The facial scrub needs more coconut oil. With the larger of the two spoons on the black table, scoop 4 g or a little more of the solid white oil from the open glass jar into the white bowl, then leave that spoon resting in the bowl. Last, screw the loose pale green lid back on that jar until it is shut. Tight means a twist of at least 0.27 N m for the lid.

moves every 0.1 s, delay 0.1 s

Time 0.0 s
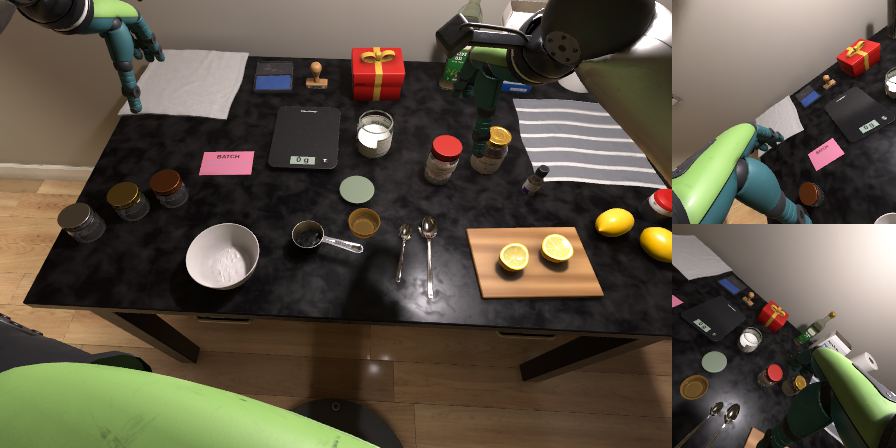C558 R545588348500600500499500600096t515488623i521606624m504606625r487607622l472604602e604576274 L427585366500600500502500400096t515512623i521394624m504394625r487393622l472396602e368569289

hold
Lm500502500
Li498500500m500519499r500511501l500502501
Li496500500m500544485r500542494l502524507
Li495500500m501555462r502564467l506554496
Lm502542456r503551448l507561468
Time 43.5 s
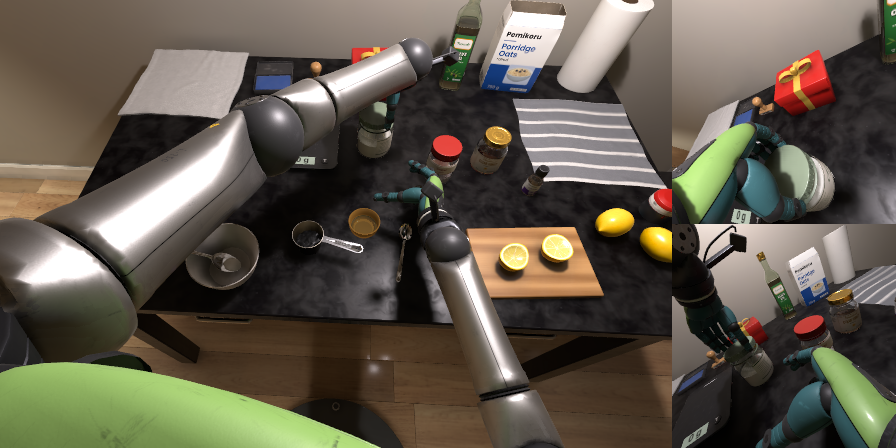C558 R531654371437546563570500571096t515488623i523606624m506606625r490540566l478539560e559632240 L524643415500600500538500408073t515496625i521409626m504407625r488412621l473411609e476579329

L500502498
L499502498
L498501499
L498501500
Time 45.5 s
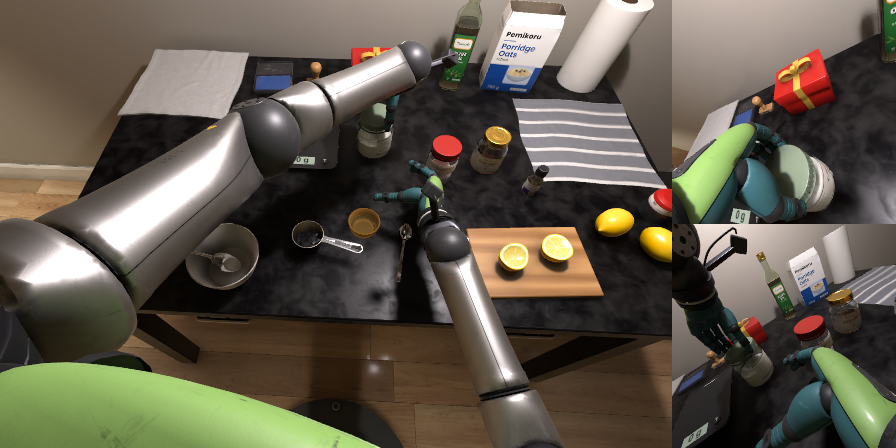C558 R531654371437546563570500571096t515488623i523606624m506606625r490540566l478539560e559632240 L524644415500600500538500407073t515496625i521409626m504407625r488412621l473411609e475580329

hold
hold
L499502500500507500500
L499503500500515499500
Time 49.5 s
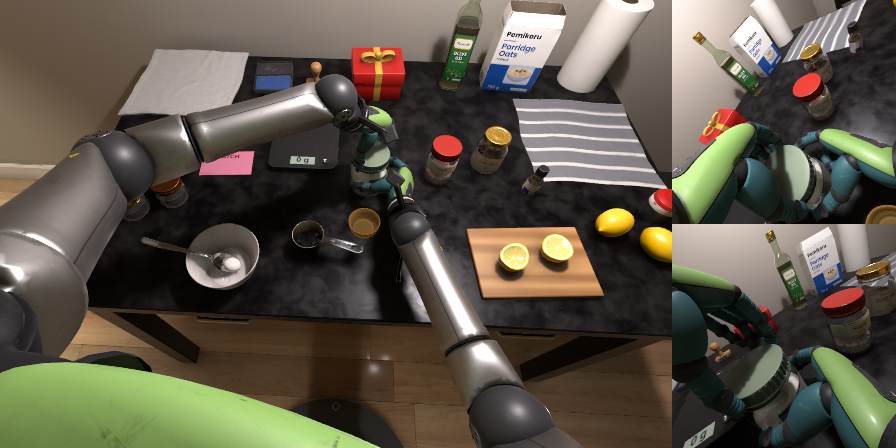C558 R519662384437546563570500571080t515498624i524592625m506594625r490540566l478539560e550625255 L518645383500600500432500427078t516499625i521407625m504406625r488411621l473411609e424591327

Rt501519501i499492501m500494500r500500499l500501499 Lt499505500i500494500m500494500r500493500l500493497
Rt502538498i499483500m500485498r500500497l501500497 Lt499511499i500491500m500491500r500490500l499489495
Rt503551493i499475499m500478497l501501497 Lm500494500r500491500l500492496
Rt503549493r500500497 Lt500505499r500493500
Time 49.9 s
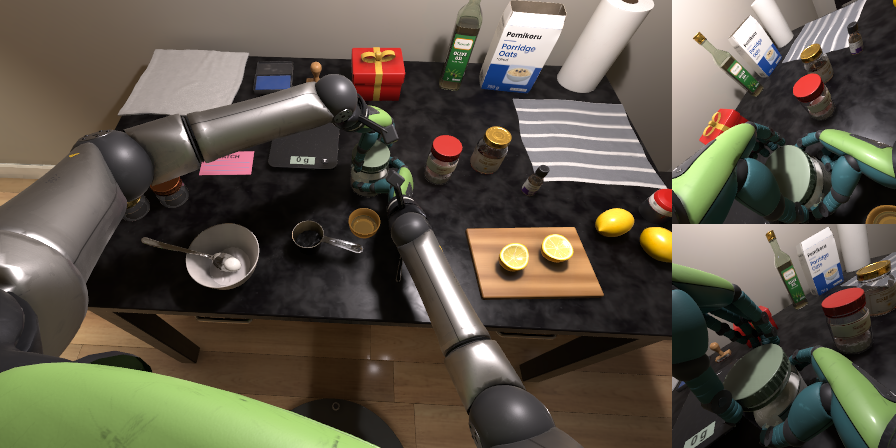C558 R519662384437546563570500571077t515500625i524592625m506593625r490540564l479539558e550626255 L518645383500600500432500427094t515507624i521398625m504398625r488401621l473404607e424591327

Rt503549491i498474498m499477496r500500497l501501497 L500501500500497500500l499495497
L500501500500483500500
Rr500500497l500500498 L501500500500467500500
Rt504549492m500477497r500500497l500500498 L502500501500459501500
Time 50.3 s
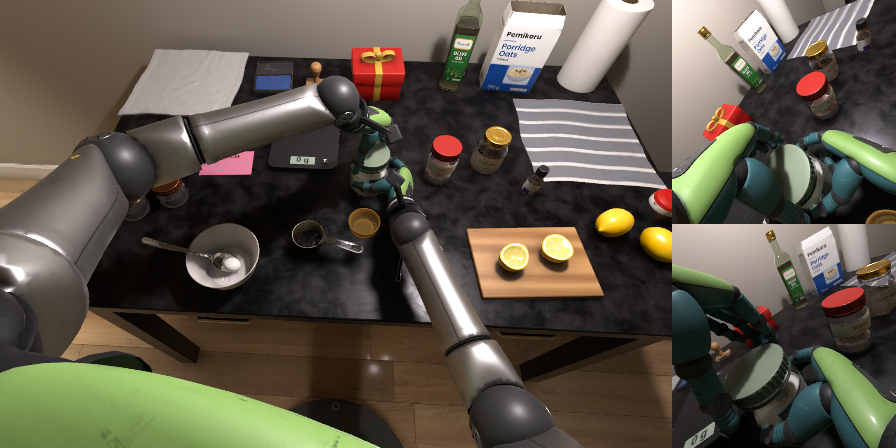C558 R519662384437546563570500571076t515500625i523591625m506592625r490540561l479540555e550625255 L518645383500600499446500416096t515510624i521397625m504397625r488397621l473401605e427594327

L502500501500458501500
Rr500501498l500501498 L501500501500458501500
L501500501500457501500
L501500501500458501500e541503499
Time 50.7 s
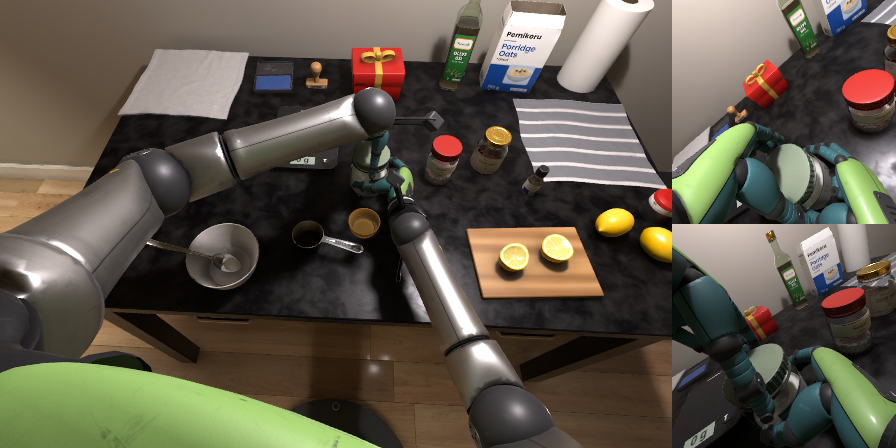C558 R519662384437546563570500571076t515500625i523591625m506592625r490541558l479541552e550625255 L519644384501600499506499400096t515510624i521397625m504397625r488397621l473401605e442599325

Rr499501499l500501499 L500500501500458501500e543499499
L500499501500458501500e545497497
L501500500500457501500
Rr500501499l500500499 L500500501500457502500
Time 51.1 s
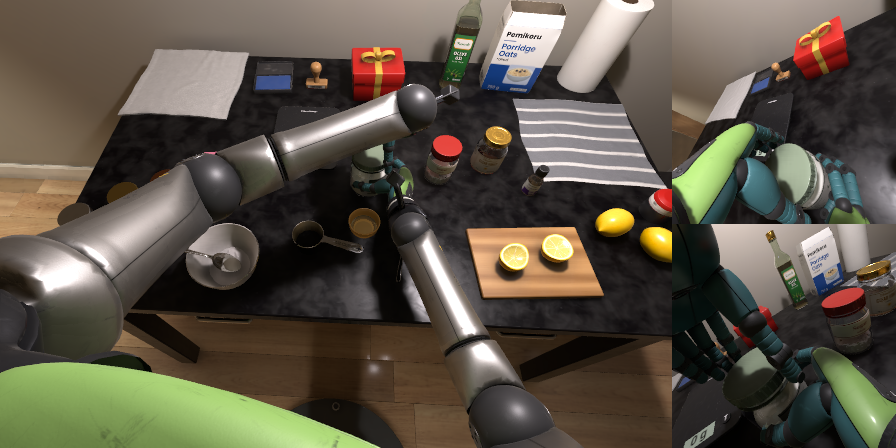C558 R519662384437546563570500571076t515500625i523591625m506592625r490542557l478542551e550625255 L519644385501600500563499423096t515510624i521397625m504397625r488397621l473401605e460598324

L500500500500458502500
L500500500500459501500
L500501499499461501500e544468500
L499500499499475501500e528472502
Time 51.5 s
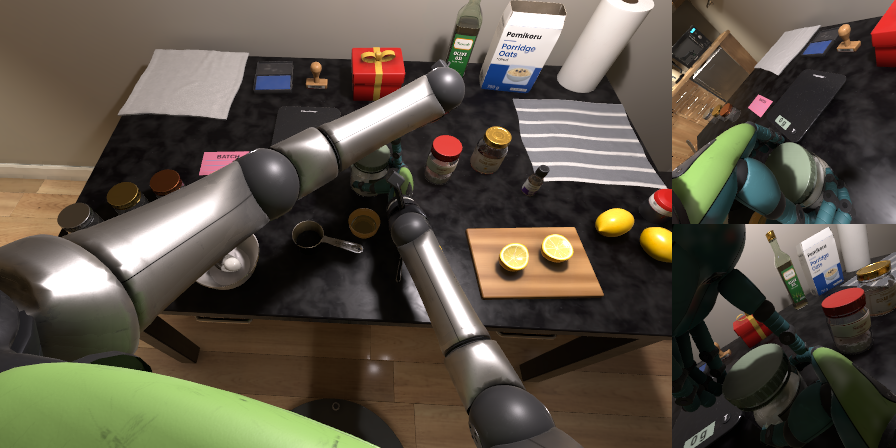C558 R519662384437546563570500571076t515500625i524591625m506592625r490542556l478542551e550625255 L518644385501600500597500475096t515510624i521397625m504397625r488397621l473401605e480589323

L499498500500491501500
hold
L501500500500500500500t500496501i500503500m500502500r500503500l500503502
Lt500490501i500509500m500508500r500508500l500508504
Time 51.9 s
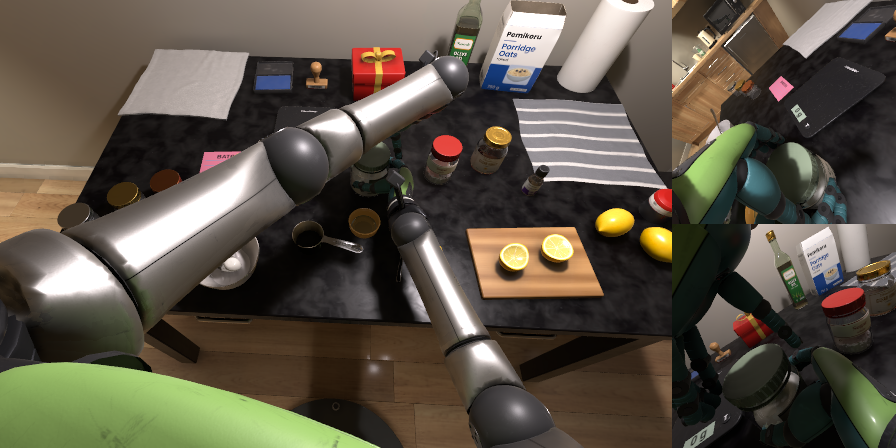C558 R519662384437546563570500571076t515500625i524591625m506592625r490542556l478542551e550625255 L518644385500600500599500490096t515510624i521397625m504397625r488397621l473401605e483586323

Lt500486501i500512500m500512500r500512500l500511504
Lt500489500i500512500m500512500r500512500
Lt500491499i500498500m500511500r500511500
Lt500496501i500504501m500501500r500503500l499495499
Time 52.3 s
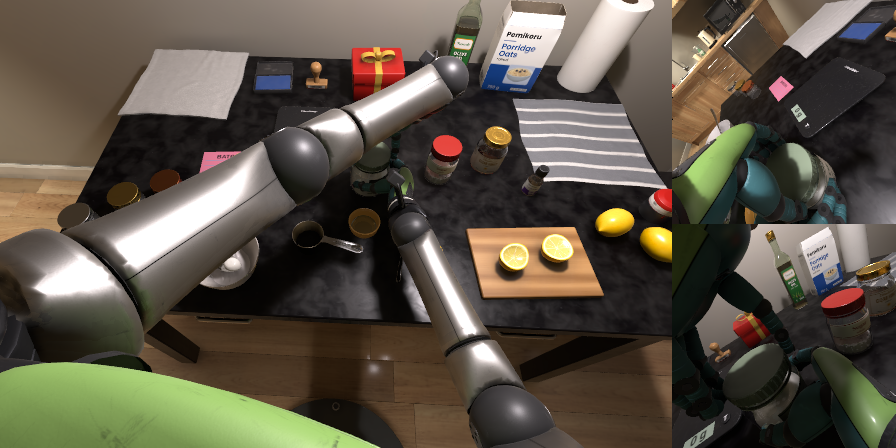C558 R519662384437546563570500571076t516500625i523591625m506592625r490542556l478542551e550626255 L518644385500600500599500490077t515498625i521406625m504407625r488410621l473416610e483586323

Lt501477500i500514501m500505500
Lt502460496i499526500m500511499
L500500500500501500500t503455492i499528499m500514499
L500501500500506500500i499529498m500515498
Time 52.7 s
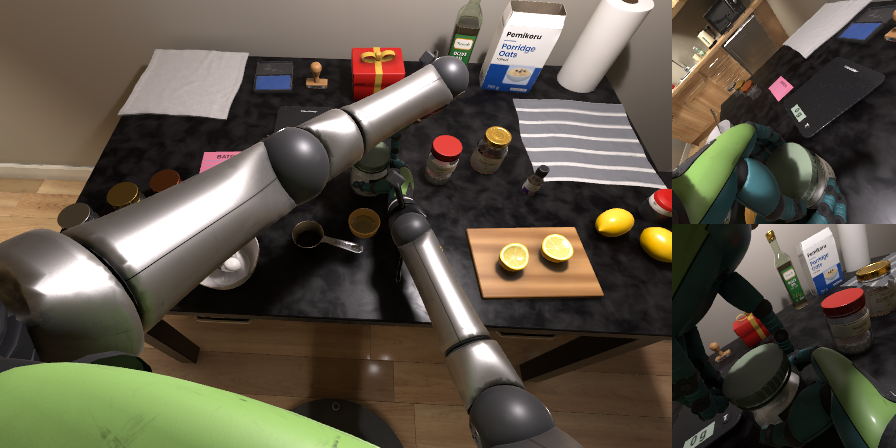C558 R519662384437546563570500571076t515500625i523591625m506592625r490542556l478542551e550626255 L518644385500600500599500489074t515495625i521406625m504406625r488412621l473411609e483586323

L501503500500513499500r500501500l500499500e481510504
L501503500500526499500e466516507
L501503500500537500500m501516499e456519507
L500502499500542500500t502457492m502516499r500507500e451517507
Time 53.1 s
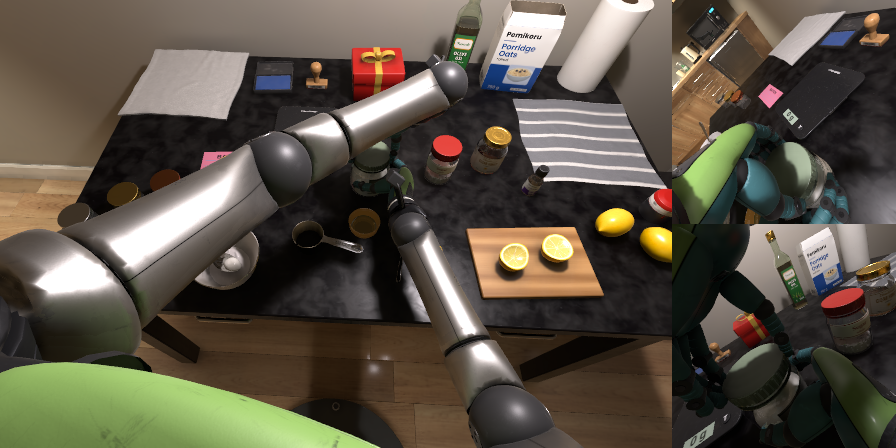C558 R519662384437546563570500571076t516500625i523591625m506592625r490542556l478542551e550625255 L518644385500600500592500462073t516494625i521406625m503406625r488412621l473411609e470592326

L500502499500543499500e452511506
L501502499500544499500e451506506
L501502499500543499500r500502500e454505503
L501502499500544499500
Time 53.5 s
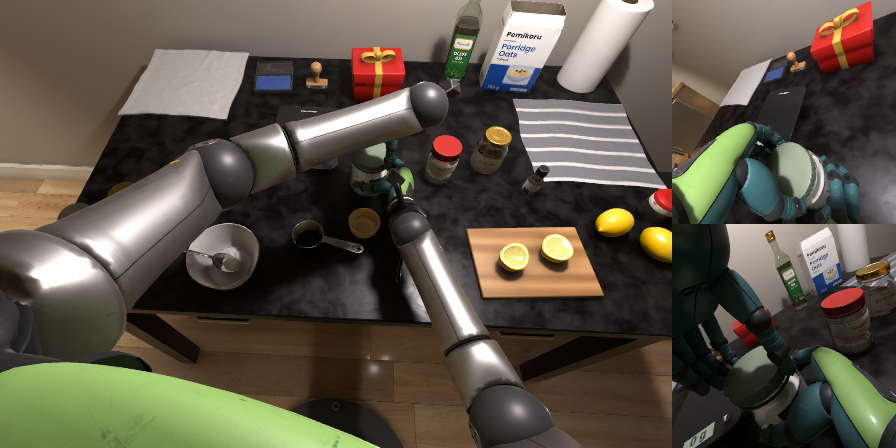C558 R519662384437546563571500571076t516500625i523591625m506592625r490542556l478542551e550625255 L519645384500600500552500415074t515495625i521406625m503406625r487413622l472410609e450595328

L500501499500544499500
L500501498500544499500
L500501498500544499500r501504500
Rt502549492i499474499m499478497r500501500 L500501499500544499500e466488501
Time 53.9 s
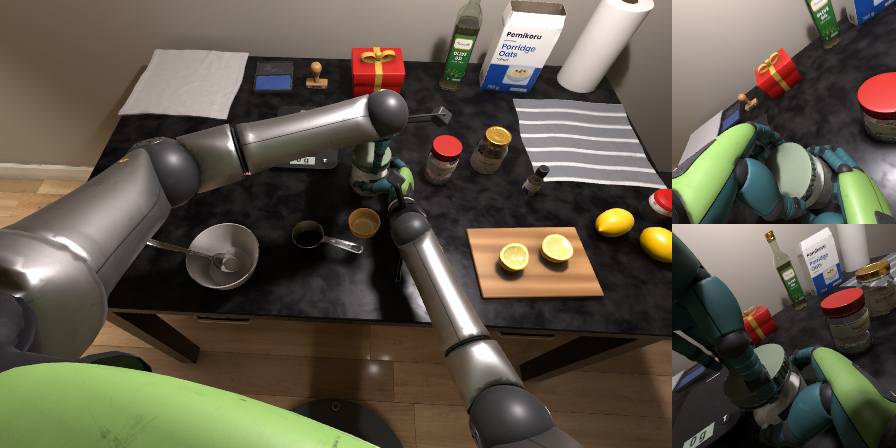C558 R519662384437546563571500571076t516500625i523591625m506592625r490542556l478542551e550626255 L518645384499600500490500401074t515495625i521406625m504406625r487413621l472410609e433593328

L500500499500543499500e471484503
L499500499500542499500
L499500499500541499500
L499500499500540498500
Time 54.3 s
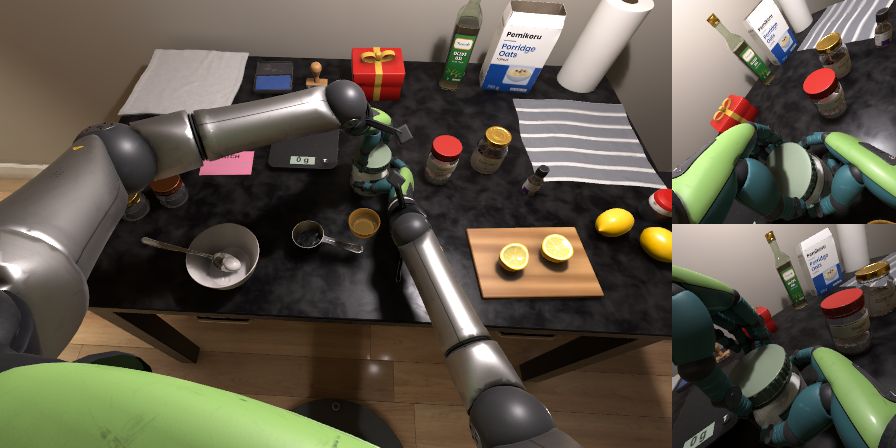C558 R519662384437545563571500571076t515500625i524591625m506592625r490543556l478542551e550626255 L518645383499600500432499427074t515495625i521406625m504406625r488413621l473410609e424587329

L499500500500538498500
L500500500500533499500
L501500499500525499500
L500500499500520499500
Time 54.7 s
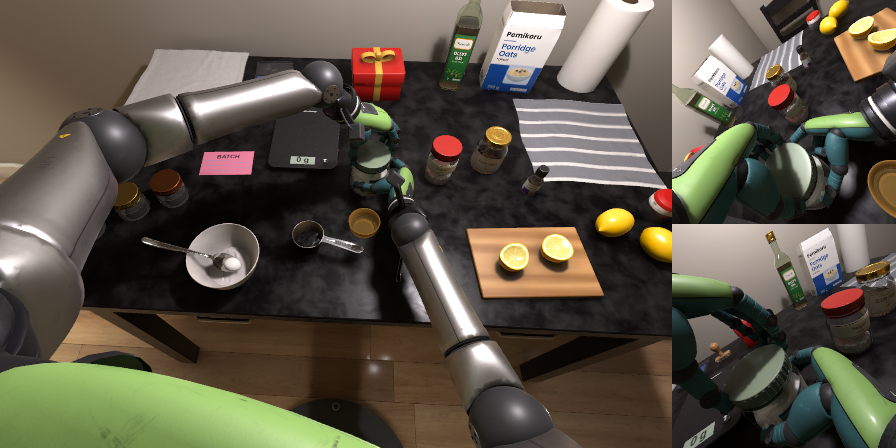C558 R519662384437545563571500571076t515500625i524591626m506592625r490543556l478542551e550626254 L517645383499600500405500469074t515495625i521407625m504407625r488413622l472410609e425585331

L500500499500520499500t502456491r500502500
L500500499499522499500
L500500498499522499500
L500500499500522500500
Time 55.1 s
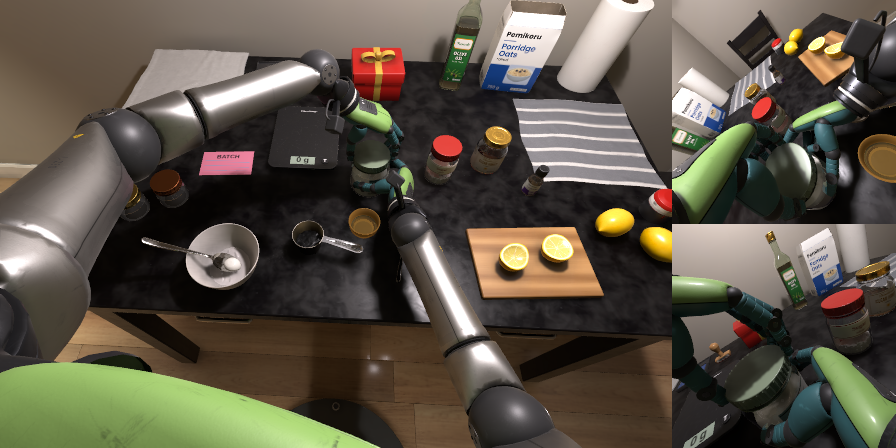C558 R519662384437546563571499571076t514500625i524591626m506592625r490543556l478542551e550626254 L517645383500600500400500500074t514495625i521407625m504407625r487413622l472410609e431585332

L500500499500522500500
L500500499500522499500t504455492i498528499r501504500
L500500499499523499500
L500500498499523500500
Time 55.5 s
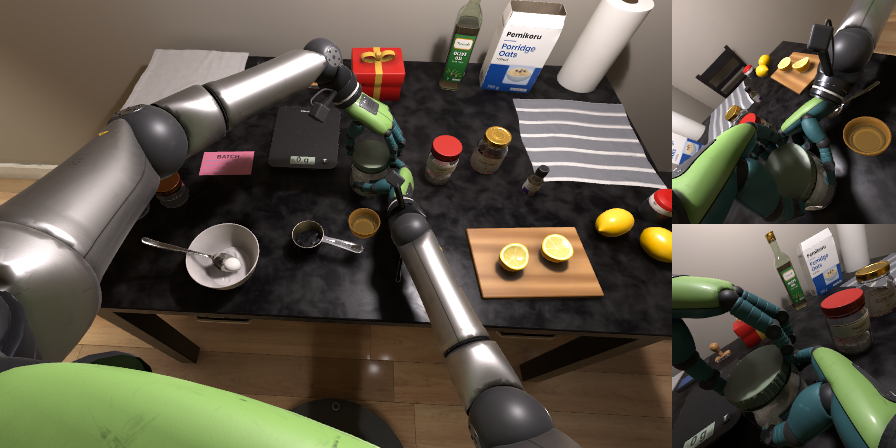C558 R519662384437546563571499571076t514500625i524591626m506592625r490543556l478542551e550626254 L517645384500600501405500531074t515496625i521407625m504407625r487413622l472410609e441584333

L500500498500522500500m502514499r501500500
L500501498500523500500t501455491r500498500
L500501498499523500500
L499501498499519500500t498455491r500502500
